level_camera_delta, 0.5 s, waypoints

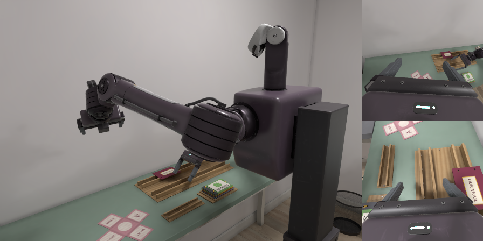R -11 582 1161, -52 74 -43, -63 1 78, 106. L -273 228 823, -26 56 79, 93 -8 37, 110. Base. Camera 648, -1 25 97, 100 3 0

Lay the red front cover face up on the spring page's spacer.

R373499587499500501500 L500500500 B500500500
